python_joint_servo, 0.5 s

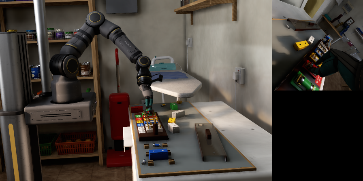R joints -50 42 -58 120 -5 35 95, 420 -112 61, 1 0 -100, -2 -100 0, 1, tips 13 30 104, 13 50 105, 6 38 53. Torso joints 589. Base. Camera 303 -1425 399, 5 98 -18, 100 -6 -4
arm.servo_j([-0.872, 0.728, -1.006, 2.090, -0.083, 0.617, 1.662])
arm.gripper.move(0.001)
arm.move_thumb(0.013, 0.030, 0.104)
arm.move_index(0.013, 0.050, 0.105)
arm.move_middle(0.006, 0.038, 0.053)
torso.move(0.589)
base.move(0.000, 0.000, 0.000)

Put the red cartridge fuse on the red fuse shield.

arm.servo_j([-0.853, 0.753, -0.982, 2.089, -0.070, 0.595, 1.667])
arm.gripper.move(0.000)
arm.move_thumb(0.014, 0.047, 0.098)
arm.move_index(0.016, 0.034, 0.099)
